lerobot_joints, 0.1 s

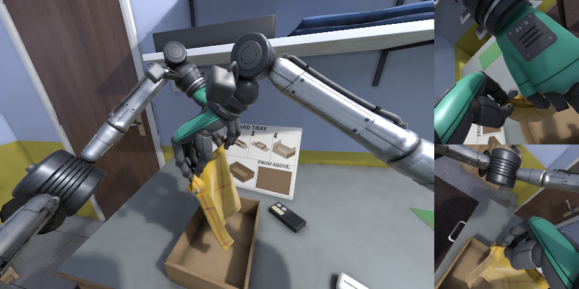R joints 101 2 -57 85 91 -85 -7, 415 172 1089, -1 1 -100, 0 100 1, 0, tips 11 51 119, 22 54 125, 3 60 127, -12 51 122, -28 53 109. L joints 99 38 -49 78 108 -103 -42, 526 157 1110, 1 0 -100, 2 100 0, 0, tips 17 -45 121, 16 -60 125, 3 -57 125, -12 -53 121, -27 -54 110. Torso joints 182. Base. Head 20 12. Camera 182 34 1265, 86 33 -39, 34 -94 -7
{"right_j1.pos": 100.8, "right_j2.pos": 2.0, "right_j3.pos": -57.1, "right_j4.pos": 85.0, "right_j5.pos": 91.3, "right_j6.pos": -85.4, "right_j7.pos": -7.0, "right_grip.pos": 0, "right_thumb_x.pos": 10.6, "right_thumb_y.pos": 51.3, "right_thumb_z.pos": 119.4, "right_index_x.pos": 21.5, "right_index_y.pos": 54.5, "right_index_z.pos": 124.7, "right_middle_x.pos": 3.0, "right_middle_y.pos": 59.8, "right_middle_z.pos": 126.5, "right_ring_x.pos": -12.4, "right_ring_y.pos": 51.3, "right_ring_z.pos": 122.0, "right_little_x.pos": -27.8, "right_little_y.pos": 53.3, "right_little_z.pos": 109.5, "left_j1.pos": 99.5, "left_j2.pos": 38.3, "left_j3.pos": -48.5, "left_j4.pos": 78.4, "left_j5.pos": 108.3, "left_j6.pos": -103.5, "left_j7.pos": -42.2, "left_grip.pos": 0, "left_thumb_x.pos": 16.8, "left_thumb_y.pos": -45.0, "left_thumb_z.pos": 121.0, "left_index_x.pos": 15.9, "left_index_y.pos": -59.7, "left_index_z.pos": 125.1, "left_middle_x.pos": 3.1, "left_middle_y.pos": -57.3, "left_middle_z.pos": 124.6, "left_ring_x.pos": -12.4, "left_ring_y.pos": -52.8, "left_ring_z.pos": 121.3, "left_little_x.pos": -27.2, "left_little_y.pos": -54.4, "left_little_z.pos": 109.6, "t1.pos": 181.8, "forward.pos": 0.0, "left.pos": 0.0, "turn_left.pos": 0.0, "pan.pos": 20.0, "tilt.pos": 12.1}

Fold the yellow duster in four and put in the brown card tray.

{"right_j1.pos": 100.8, "right_j2.pos": 2.2, "right_j3.pos": -57.1, "right_j4.pos": 85.2, "right_j5.pos": 91.3, "right_j6.pos": -85.4, "right_j7.pos": -6.9, "right_grip.pos": 0, "right_thumb_x.pos": 19.4, "right_thumb_y.pos": 74.3, "right_thumb_z.pos": 105.2, "right_index_x.pos": 19.2, "right_index_y.pos": 35.9, "right_index_z.pos": 115.4, "right_middle_x.pos": 4.5, "right_middle_y.pos": 46.6, "right_middle_z.pos": 120.7, "right_ring_x.pos": -12.3, "right_ring_y.pos": 51.6, "right_ring_z.pos": 121.8, "right_little_x.pos": -27.6, "right_little_y.pos": 54.0, "right_little_z.pos": 109.5, "left_j1.pos": 99.6, "left_j2.pos": 38.1, "left_j3.pos": -48.6, "left_j4.pos": 78.3, "left_j5.pos": 108.3, "left_j6.pos": -103.5, "left_j7.pos": -42.1, "left_grip.pos": 0, "left_thumb_x.pos": 20.1, "left_thumb_y.pos": -72.5, "left_thumb_z.pos": 105.0, "left_index_x.pos": 19.6, "left_index_y.pos": -37.9, "left_index_z.pos": 116.1, "left_middle_x.pos": 4.2, "left_middle_y.pos": -48.1, "left_middle_z.pos": 120.3, "left_ring_x.pos": -12.4, "left_ring_y.pos": -52.6, "left_ring_z.pos": 121.2, "left_little_x.pos": -27.3, "left_little_y.pos": -54.8, "left_little_z.pos": 109.6, "t1.pos": 181.8, "forward.pos": -4.0, "left.pos": 34.0, "turn_left.pos": -0.6, "pan.pos": 20.0, "tilt.pos": 12.1}
